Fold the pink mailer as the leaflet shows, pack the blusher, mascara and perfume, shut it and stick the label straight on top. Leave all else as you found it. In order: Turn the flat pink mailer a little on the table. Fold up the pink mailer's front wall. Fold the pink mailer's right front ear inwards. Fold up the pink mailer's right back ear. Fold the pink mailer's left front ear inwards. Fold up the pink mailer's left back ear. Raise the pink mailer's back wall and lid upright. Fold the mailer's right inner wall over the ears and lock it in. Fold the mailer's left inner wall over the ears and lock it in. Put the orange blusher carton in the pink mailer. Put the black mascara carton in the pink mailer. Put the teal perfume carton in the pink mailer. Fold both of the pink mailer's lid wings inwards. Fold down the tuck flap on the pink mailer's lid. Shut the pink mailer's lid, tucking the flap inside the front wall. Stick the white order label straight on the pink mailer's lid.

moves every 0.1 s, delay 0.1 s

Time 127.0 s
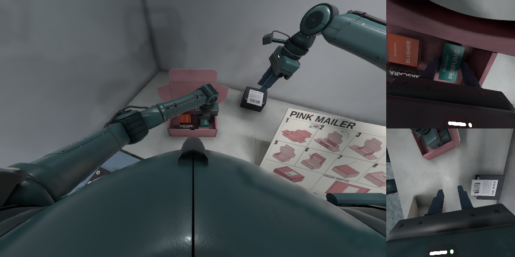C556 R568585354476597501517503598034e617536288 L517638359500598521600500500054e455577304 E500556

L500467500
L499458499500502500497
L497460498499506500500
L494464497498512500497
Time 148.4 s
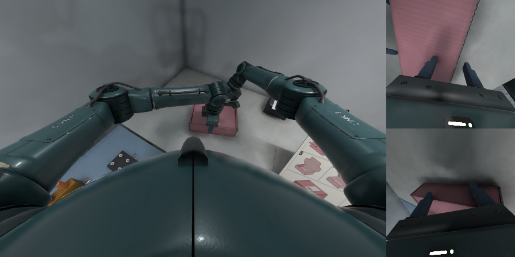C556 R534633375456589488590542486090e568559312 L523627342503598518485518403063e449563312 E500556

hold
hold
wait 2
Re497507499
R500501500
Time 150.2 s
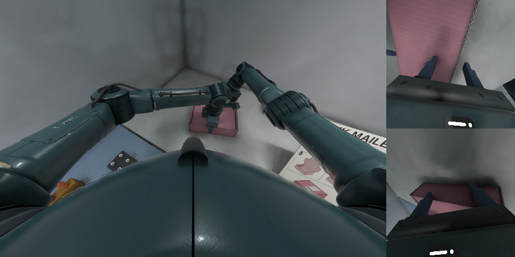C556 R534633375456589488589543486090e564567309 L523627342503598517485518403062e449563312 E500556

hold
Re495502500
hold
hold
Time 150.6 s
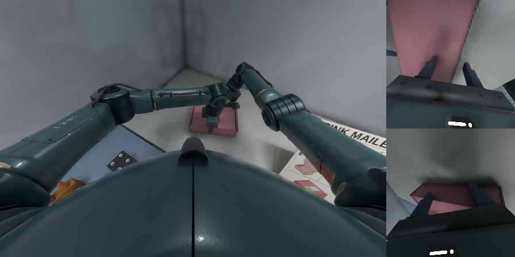C556 R534633375456589488589542486090e562568309 L523628342503598517485518403062e449563312 E500556

L500499500
R501497502 L500496500
R503493505500500499460 L499490500500500500460
R507485509502500496460 L495484502500499500460
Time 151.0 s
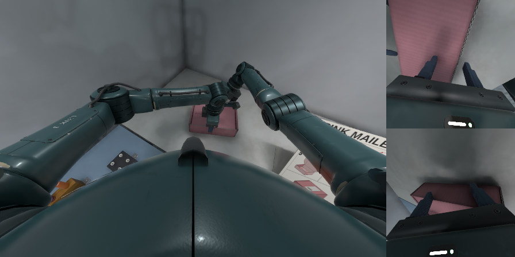C556 R534632376456589488590542486088e561568309 L523626342503598517485518403062e449563312 E500556

R512479511505500491460 L490479505499498499460
R517474511508502484461 L482480508499492496460
R520471510510505480500 L475484511498485493460
R520472507512511478500 L471487513496476489465e465499499
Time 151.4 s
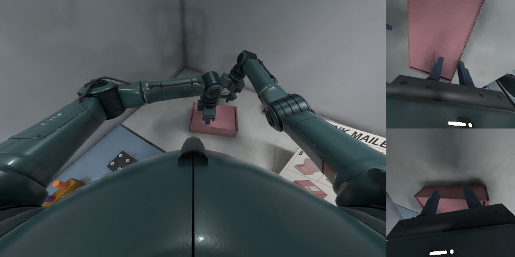C556 R540623380472596497595527487052e564568308 L517618345505598517494517402030e443560313 E500556

R520475506513517477500 L471488514494467485500
R521480503514524478500 L477489518492461483500
R522484501515530481500 L485491521490459483500
R524488498518532484500 L493492526488459483500
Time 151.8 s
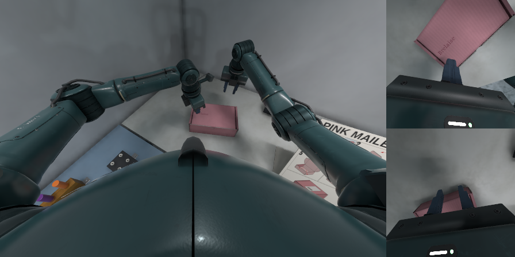C555 R550612382508598519592500462036e571574304 L507613352520597513544503410000e429561312 E500556

R525488498522533486500 L498492530487459483500
R524488498525532488500 L500493530486461484500
R525488498527531488500 L501493529485463484500
R526489496529530490500 L500495524486470487500e506501501
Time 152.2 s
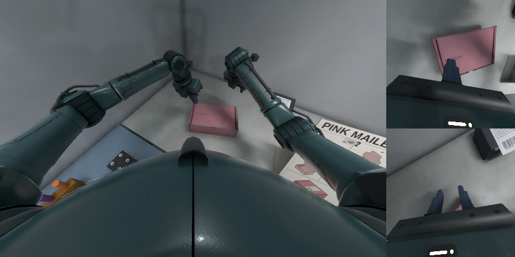C556 R560607381541583538564504423036e574581299 L506610364537593510583472452000e427565310 E500556

R525491494530529493500 L500496517490480491500
R525496490531527498500 L501497509495489495500
R525501486533525502500 L501499503
R525505483533524508500
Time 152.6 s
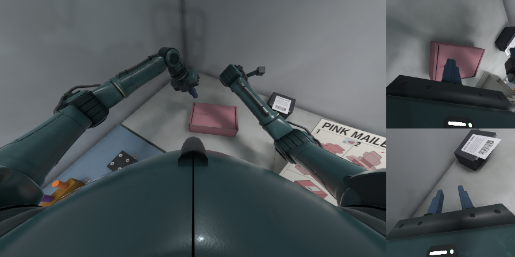C556 R571604377565559547530538412036e576588293 L506608370545589509588457480000e429565310 E500556

R525508481532523513500e510519474
R526509479529522516500e512517473
R527509478527520518500
R529510476522516516500
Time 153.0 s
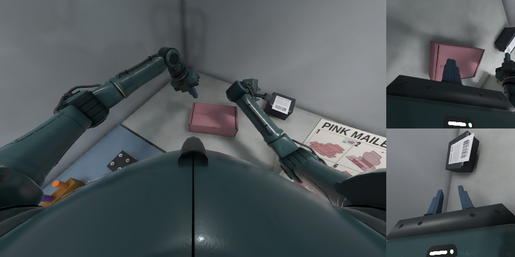C556 R582607369571550549492575435036e580596282 L506608370545589509588458480000e429565310 E500556

R532510475515511511500
R528509478509506506500
R520507484504503503500
R511504491
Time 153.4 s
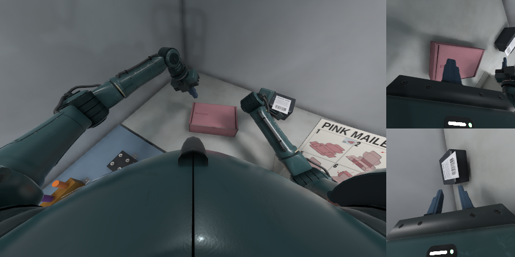C555 R594611359571550549473585454036e586602268 L506608370545589509588458479000e429565310 E500556

R504502497500501500500
hold
R499500500500500500500
hold
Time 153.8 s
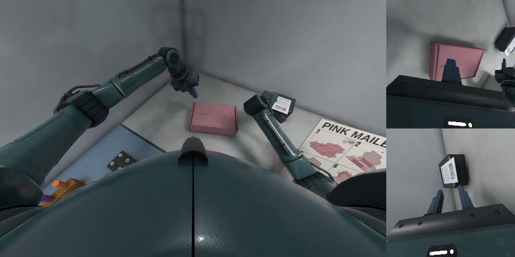C556 R596612357572550549472585455036e588602266 L506608370545589509588458479000e429565310 E500556

hold
Re496502498
Re484508495
R499500501e474513493
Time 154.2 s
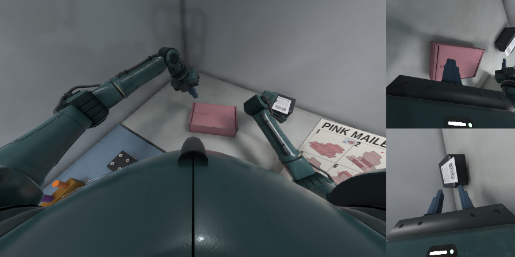C556 R595612357572550549472585455036e587603265 L506608370545589509588458479000e429565310 E500556

Re470513493
R499499501501500500500e470512493
Re479507495
hold
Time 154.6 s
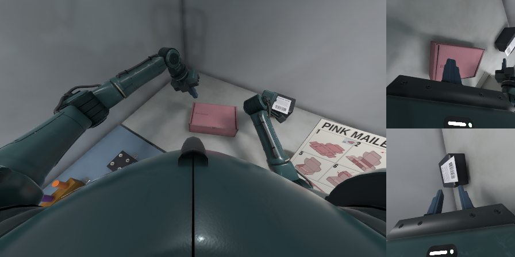C556 R595612357571550549472585455036e575608263 L506608370545589509588458479000e429565310 E500556

hold
hold
R507506499501500499500
R514513499503501498500
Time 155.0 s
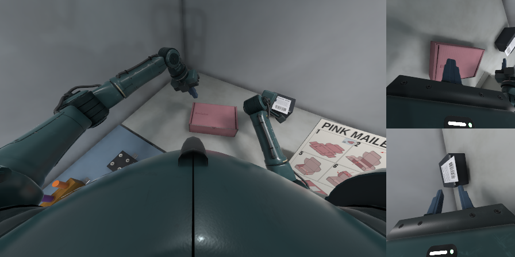C556 R596612357572550549472585455036e573608262 L506608370545589509588458479000e429565310 E500556

R521520498504502498500
R524522498505503498500
R524522500505502498500
R522519503504501498500
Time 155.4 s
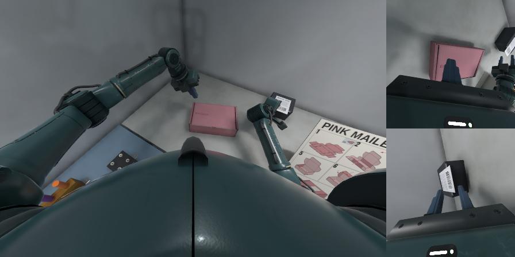C556 R605620357575544550474588462036e576609258 L506608370545589509588458479000e429565310 E500556

R519513505502501499500
R516506508500501499464
R512502509e507496508
R510500508500500500500
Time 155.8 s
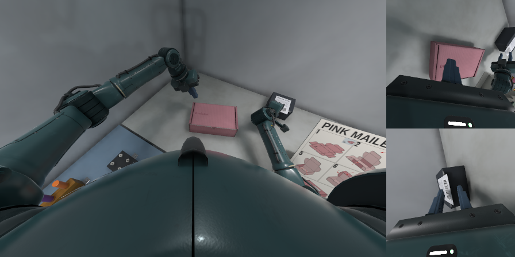C556 R612625359576541550475590464027e578608258 L506608370545589509588458479000e429565310 E500556

R506498505
R502497502
R500496500
R500503499
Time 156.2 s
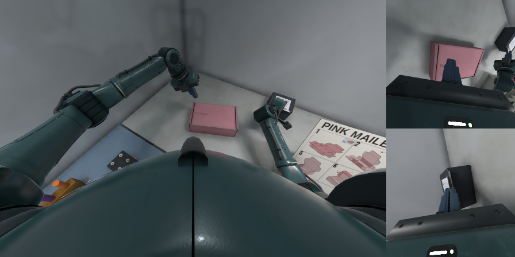C555 R615622362577540551476591465000e581607260 L506608370545589509588458479000e430565311 E500556

R499503499
R499501499
R499499499 L501500500499500500500
R498495498 L502500500498499501500
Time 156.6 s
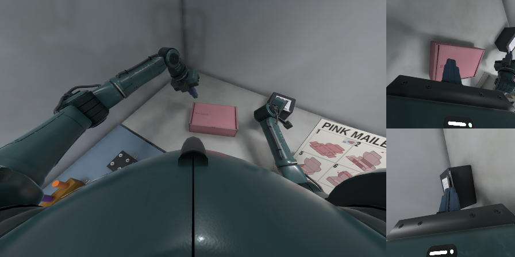C556 R615622361576540550475590465000e580607260 L506608370545589509588458480000e429565310 E500556

R497488498 L503500500496499501500
R496482497 L504500499496500501500
R496477497 L504501499496500500500
R496475497e504498502 L503501500496499500500
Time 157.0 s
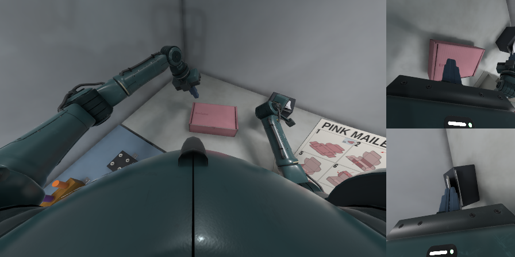C555 R614616360576541550475590464000e580607260 L507608370543590505589458482000e432564311 E500556

R495471497 L504501500496499501500
R492469496500499500500 L504501500495500501500
R482477495500497500500 L504501499495500501500
R470486494499495500500 L504500499496499500500
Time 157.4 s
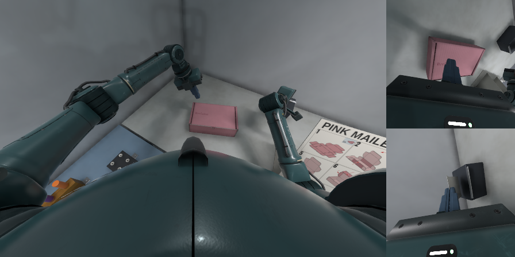C556 R610604359575542551475590464000e581606262 L509609370543590499590458486000e437563312 E500556

R461494493499494501500e490504496 L503501500497499501500
R458498493499493501500e490505494 L503501500497500501500
R456501493499492501500e487506493
R455500493499492501500e486506494
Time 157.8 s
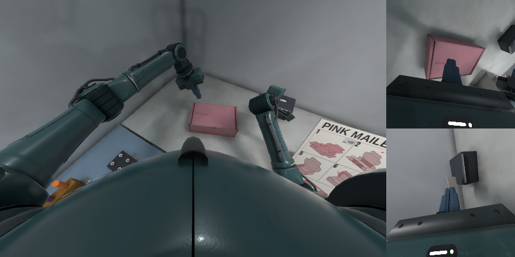C556 R594602356570543557477589460000e577608260 L510609370541591495590458489000e441562313 E500556

R455499492500493500500e486505495
R456500492500493500500e486504494
R456501493500492500500e485504494
R456502493500492500500e485504494
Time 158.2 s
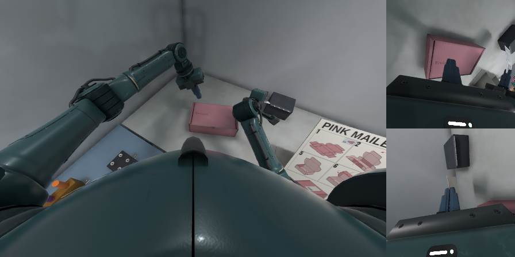C556 R575602353563544564481589458000e571610258 L510609370542591495590458488000e441562313 E500556

R456504493500492500500e485504495
R456504492500492500500e485503495
R456504492501492500500e486502495
R456504493501492499500e486502495
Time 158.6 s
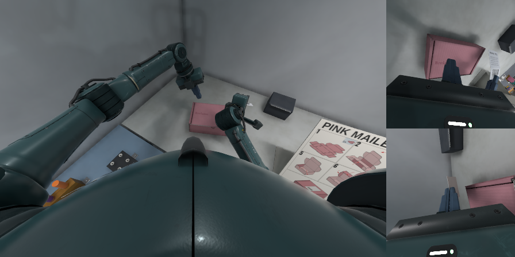C556 R556603350555544571487589456000e564612256 L510609370541591495590458489000e441561313 E500556

R456505493501492499500e485501496
R457505493501493499500e485501496
R463504493501494499500e487501497
R472503495501495500500e491501498
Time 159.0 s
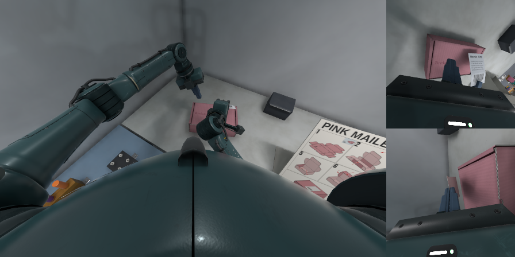C556 R538605347547542578493590456000e558612254 L510609370541591495590458488000e441561313 E500556

R485501498
R495500499500499500500
hold
hold
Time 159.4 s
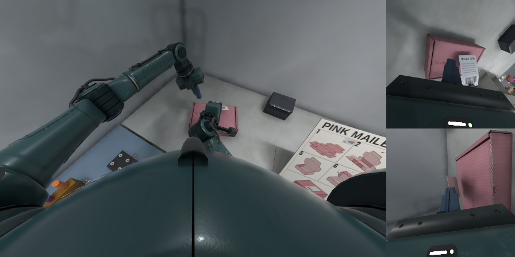C556 R532605346545541580494590457000e555612254 L510609370541591495590458488000e441561313 E500556

R501501503500501500500
R502502505500502500500 L501500500
R503502506500502500500 L506501500
R503503506500503500500 L514502499
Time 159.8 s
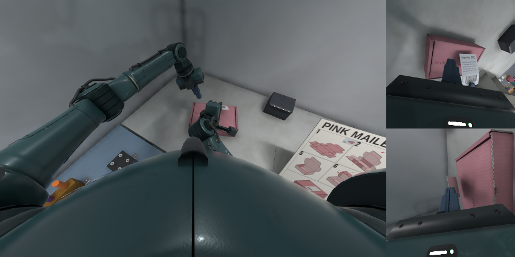C556 R533606348546541579494590457000e555612254 L510609370542591495590458489000e441561313 E500556

R503508505 L526503498500502500500
R502513503500502500500 L535504497
R501517498 L540504497500502500500
R500518494e505501493 L538505497500503499500
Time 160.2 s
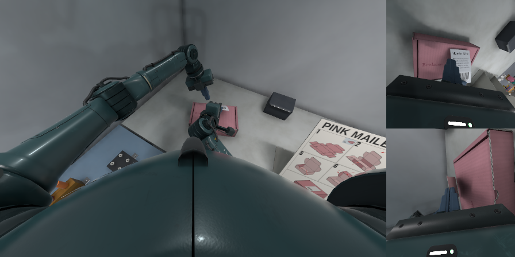C556 R534610349549541577492590457000e554612255 L522611368541591494590458487000e451560313 E500556

R499517492e510501496 L530507497
R499515493e509501497 L520511497500501500500
R499514494e505501496 L509517498
R499514495 L503520498
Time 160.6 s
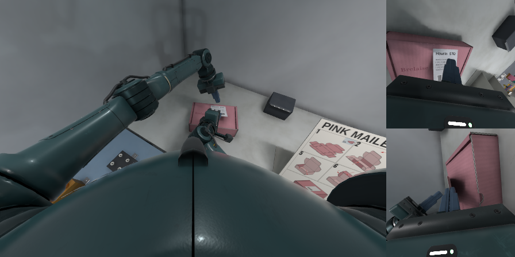C556 R533616346549541577492590457000e557613253 L534614367542591492589458484000e466557310 E500556

R499513496 L499517498
R500510498 L500511499
R500505499 L500510500
L501511500
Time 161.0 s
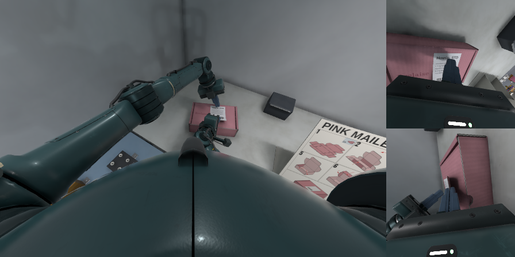C556 R533621345549541577493590457000e558613251 L534621366542591492589458484000e469559309 E500556

L500511500
L500509500
R501500500
L500503500
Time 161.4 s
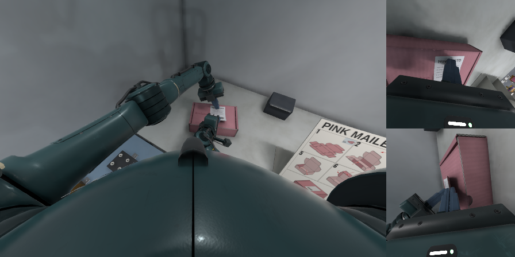C555 R533621345548541577493590457000e558613251 L534624366542590492589457484000e474558307 E500556

hold
hold
R500500500500501500513
hold
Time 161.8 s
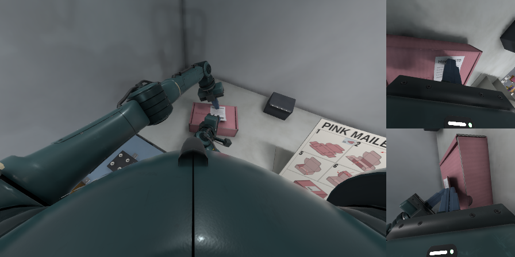C555 R533621345548541578493590457000e558613251 L534624366542590492589457484000e476557307 E500556

R500498500
R500498500499500500500 L500503500
R500497499
R500497497
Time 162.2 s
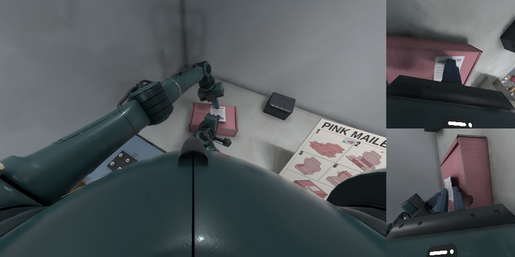C555 R533621345549541577492590457013e557613251 L534624367542590492589457484000e476557307 E500556

R499496490 Le495504500
R499493485e508500496 L500501499
R504491485498500500500e511500497 L499497496
R510489487495500501500 L498492491
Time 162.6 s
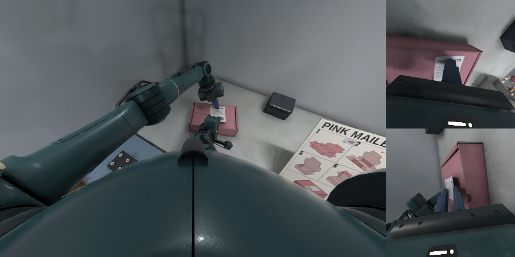C555 R533618340549542577492590456013e559613249 L534624366542591492589458484000e474558307 E500556

R516488488493500501540 L497491486
R524485488492500501540 L496494480
R532484489490500501540 L496501480
R540484489489500501540e519498498 L497508485
